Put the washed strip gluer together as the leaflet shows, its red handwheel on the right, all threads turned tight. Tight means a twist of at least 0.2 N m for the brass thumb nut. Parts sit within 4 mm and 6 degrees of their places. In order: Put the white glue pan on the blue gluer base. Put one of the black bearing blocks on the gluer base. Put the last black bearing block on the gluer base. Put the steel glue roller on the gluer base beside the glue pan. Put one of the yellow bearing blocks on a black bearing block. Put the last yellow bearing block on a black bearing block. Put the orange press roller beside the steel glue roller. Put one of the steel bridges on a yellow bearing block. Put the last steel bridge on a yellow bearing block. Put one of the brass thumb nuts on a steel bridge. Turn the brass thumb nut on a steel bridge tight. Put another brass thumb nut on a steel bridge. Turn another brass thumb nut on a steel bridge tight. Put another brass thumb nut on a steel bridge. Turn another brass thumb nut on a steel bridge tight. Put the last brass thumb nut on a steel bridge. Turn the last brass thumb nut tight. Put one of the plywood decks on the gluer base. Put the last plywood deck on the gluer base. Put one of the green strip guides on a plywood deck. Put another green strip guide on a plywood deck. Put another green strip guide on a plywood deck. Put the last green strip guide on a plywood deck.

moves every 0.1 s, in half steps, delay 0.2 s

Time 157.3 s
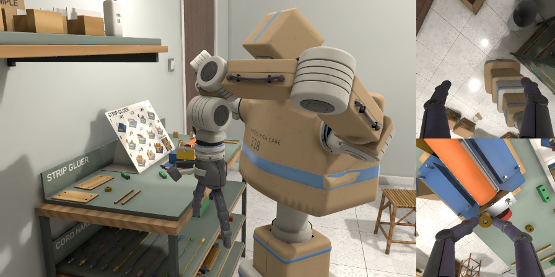C514 R493606691500600500452500588023t500480646i500519647e495519636 L498593428500600500457500590126t500575646i500426647e545517404

R503498499500620500500t500509497i500488496
R503496499501620498500t500507498i500490497
R503496499503622499500t500506498i500492498
R503498499503622499500t500505498i500494498
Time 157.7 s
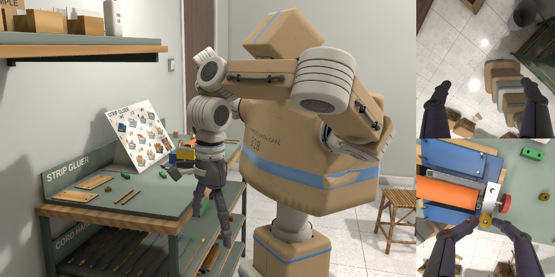C514 R493606691500600499531501595021t500481646i500518646e499515636 L498593428500600500457500590126t500575646i500426647e546517404

R503496499502622501500t500504499i500495499
R503498499500622500500t500503499i500496499
R502496501500620500500
R503498499500622500500i500496499
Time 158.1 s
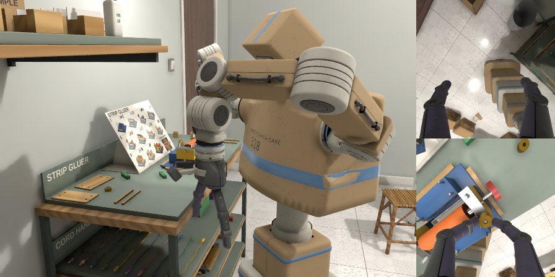C514 R493606691500600500593500537022t500480646i500518647e503512635 L498593428500600500457500590126t500575646i500426647e545517404

R503498499501622498500t500503499i500497499
R503498499501620498500
R503498499501620498500t500502499
R504496500501622498500t500503499i500496499
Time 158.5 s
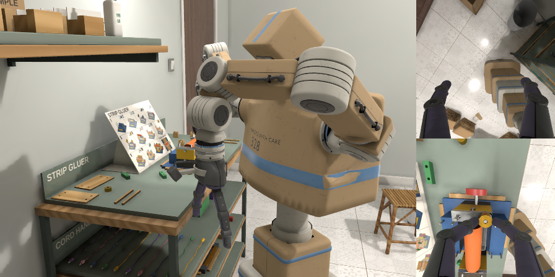C514 R493606690500600499588500453022t500480646i500519647e508510636 L498593428500600500457500590126t500575646i500426647e545517404

R504496500500622500500t500504499i500495498
R503498499502620501500t500506498i500492497
R503498499501618498500t500507498
R503496499501620498500t500506498
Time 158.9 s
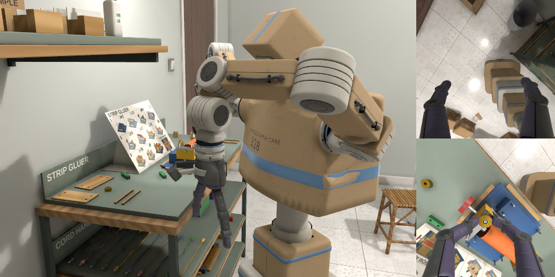C514 R493606691500600499520500402022t500480646i500519646e514510637 L498593428500600500457500590126t500575646i500426647e546517404

R503498499500620500500t500507498i500491497
R503496499500620500500
R503496499500620500500
R503498499500620500500t500506498
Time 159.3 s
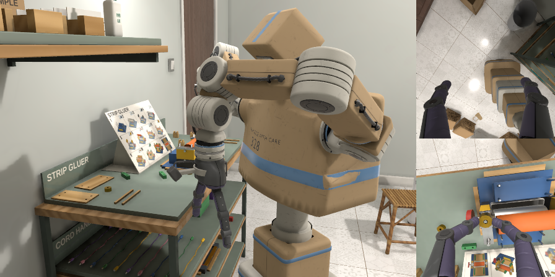C514 R493606691500600500438500422021t500481646i500518646e518512640 L498593428500600500457500590126t500575646i500426647e546517404

R503498499500622500500
R503496499500620500500i500492498
R503496499498612499500t500504499i500494499e502516510
R503496499498574499500t500501500i500498500
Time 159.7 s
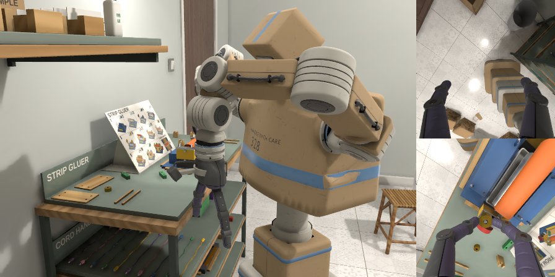C514 R493606691500600500400500497021t500481646i500518646e522516643 L498593428500600500457500590126t500575646i500426647e546517404

R503496499500520500500t500499500i500501500
R503496499500458500500t500497500i500503500
R503496499500410500500t500496499i500504499
R503496499500386500500
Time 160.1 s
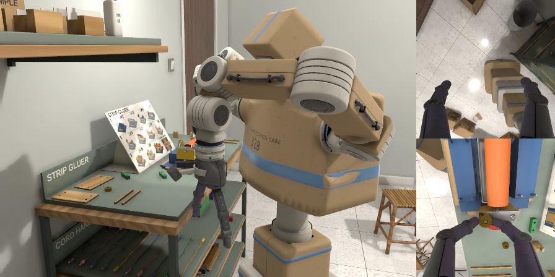C514 R493606691500600500406500535024t500479646i500519647e521517643 L498593428500600500457500590126t500575646i500426647e545517404

R503496497500382500500t500498500i500503500
R503496497499386502500
R503496499499386502500
R503496499499384502500
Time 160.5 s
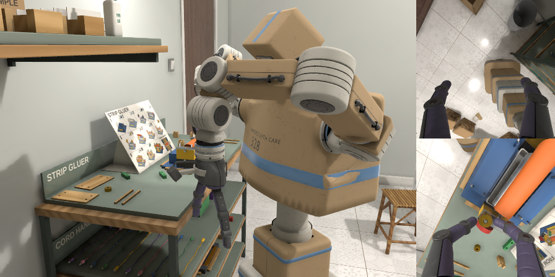C514 R493606691501600500409501458031t500476646i500523646e518513641 L498593428500600500457500590126t500575646i500426647e545517404

R503496499502386501500
R503496499502386501500
R503498499499386502500
R504498500499386502500
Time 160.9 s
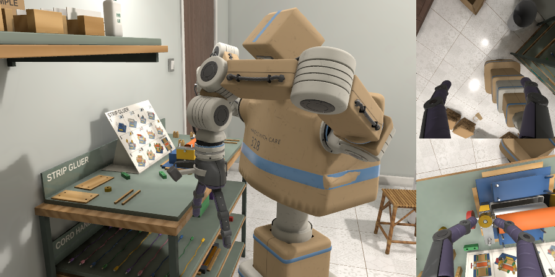C514 R493606691500600500471500404031t500476646i500524647e515510638 L498593428500600500457500590126t500575646i500426647e545517404

R504496500500386500500
R503496499500382500500
R503498499499384502500
R504498500499384502500
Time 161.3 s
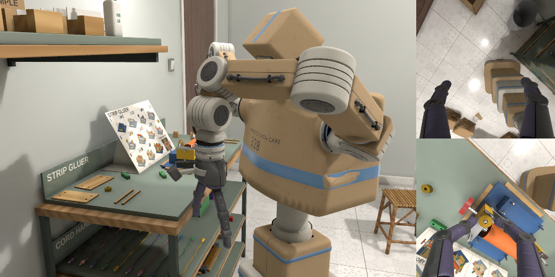C514 R493606691501600500551499414031t500476646i500524647e510510636 L498593428500600500457500590126t500575646i500426647e545517404

R504496500499384502500
R503496499499386502500
R503496499499386502500
R503498499502384501500
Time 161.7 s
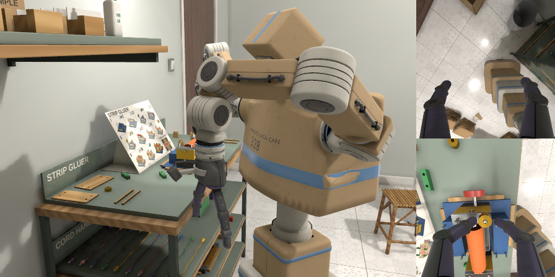C514 R493606691500600499598499481031t500476646i500524647e506510635 L498593428500600500457500590126t500575646i500426647e545517404

R502498501501384503500
R503498499499384502500
R503496499498382499500
R503496499500384500500
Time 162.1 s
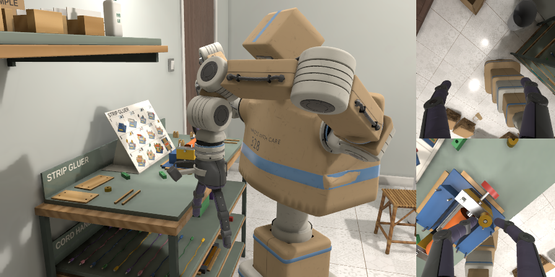C514 R493606691500600500580500560031t500476646i500524647e501513635 L498593428500600500457500590126t500575646i500426647e545517404

R503498499499386502500e478526505
R502496501499386502500
R503498499500384500500
R503498499500386500500
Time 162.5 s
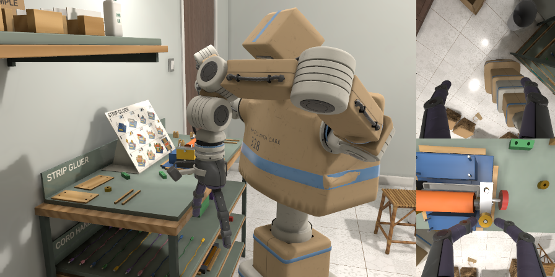C514 R493606691500600500508500600031t500476646i500524647e496517636 L498593428500600500457500590126t500575646i500426647e546517404

R503498499497392501500t500505500i500495500
R503498499497430501500
R503498499500474500500t500503499i500495499
Rt500512496i500482494
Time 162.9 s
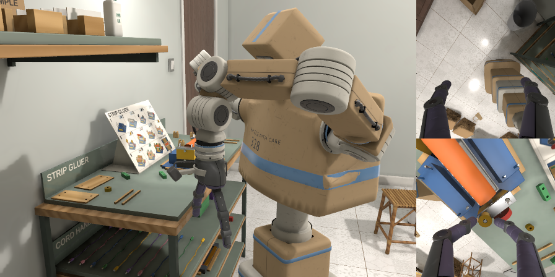C514 R493606691500600500436501577027t500478646i500522647e494521637 L498593428500600500457500590126t500575646i500426647e546517404

R503498499500500500500t500514495i500480492
Rt500509497i500487495
Rt500510497i500487495
R503498499500508500500t500508497i500488496
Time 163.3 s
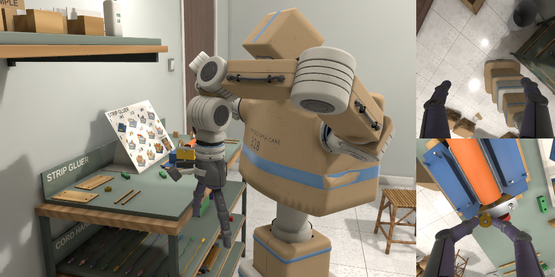C514 R493606691501600500432501573020t500481645i500518646e494522637 L498593428500600500457500590126t500575646i500426647e546517404

R503498499500550500500
R503498499502596501500i500489496
R503498499502620501500
R503498499500624500500t500509497i500487495
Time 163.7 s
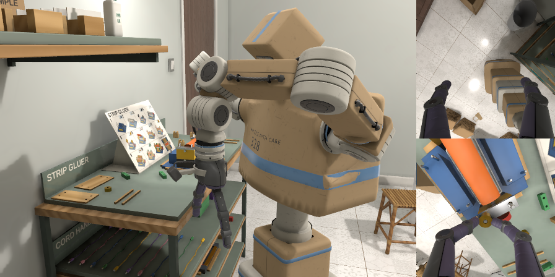C514 R493606691501600500451501587021t500481645i500518646e495520636 L498593428500600500457500590126t500575646i500426647e546517404

R503498499500626500500t500511497i500485495
R503498499500624500500t500511496i500485494
R503496499502624501500
R503498499502624501500i500485495
